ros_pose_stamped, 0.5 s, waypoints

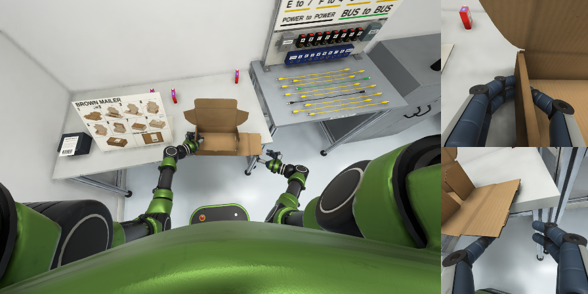R 450 -290 766, 81 27 -52, 20 -96 -20, 59, tips 0 -39 146, 12 37 146, -12 37 146. L 586 100 812, 83 -18 -53, -20 -98 2, 4, tips 0 17 143, 12 -4 146, -12 -3 147. Base. Camera 93 -7 1678, 42 -4 -91, -8 -100 0
right_pose: {position: {x: 0.4504, y: -0.2903, z: 0.7659}, orientation: {x: -0.871, y: -0.041, z: -0.470, w: 0.135}}
right_gripper: {position: 0.0588}
right_thumb: {thumb_x: 0.0000, thumb_y: -0.0388, thumb_z: 0.1455}
right_index: {index_x: 0.0115, index_y: 0.0370, index_z: 0.1461}
right_middle: {middle_x: -0.0115, middle_y: 0.0373, middle_z: 0.1462}
left_pose: {position: {x: 0.5859, y: 0.1002, z: 0.8117}, orientation: {x: 0.871, y: -0.084, z: 0.482, w: 0.055}}
left_gripper: {position: 0.0037}
left_thumb: {thumb_x: 0.0000, thumb_y: 0.0169, thumb_z: 0.1426}
left_index: {index_x: 0.0115, index_y: -0.0044, index_z: 0.1457}
left_middle: {middle_x: -0.0115, middle_y: -0.0034, middle_z: 0.1472}
base: {forward: 0.0000, left: 0.0000, turn_left: 0.000}

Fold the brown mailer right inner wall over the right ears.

right_pose: {position: {x: 0.4649, y: -0.2719, z: 0.8395}, orientation: {x: -0.890, y: -0.041, z: -0.421, w: 0.168}}
right_gripper: {position: 0.0591}
right_thumb: {thumb_x: 0.0000, thumb_y: -0.0390, thumb_z: 0.1455}
right_index: {index_x: 0.0115, index_y: 0.0374, index_z: 0.1461}
right_middle: {middle_x: -0.0115, middle_y: 0.0376, middle_z: 0.1463}
left_pose: {position: {x: 0.5856, y: 0.1006, z: 0.8117}, orientation: {x: 0.868, y: -0.084, z: 0.486, w: 0.055}}
left_gripper: {position: 0.0000}
left_thumb: {thumb_x: 0.0000, thumb_y: -0.0068, thumb_z: 0.1299}
left_index: {index_x: 0.0115, index_y: 0.0146, index_z: 0.1348}
left_middle: {middle_x: -0.0115, middle_y: 0.0135, middle_z: 0.1393}
base: {forward: 0.0001, left: -0.0002, turn_left: 0.000}
